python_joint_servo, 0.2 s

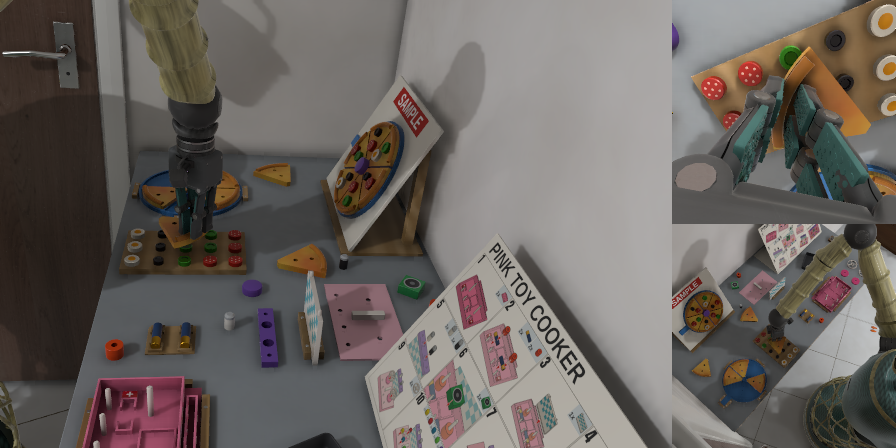R joints 141 23 28 124 -57 -42 27, 599 -138 79, 0 0 -100, -53 85 0, 14. Torso joints 529. Camera 280 -1102 683, 47 73 -50, 87 -48 11
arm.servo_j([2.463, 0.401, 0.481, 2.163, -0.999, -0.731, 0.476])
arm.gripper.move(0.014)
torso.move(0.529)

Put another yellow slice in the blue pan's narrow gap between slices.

arm.servo_j([2.454, 0.296, 0.495, 2.119, -0.896, -0.681, 0.730])
arm.gripper.move(0.010)
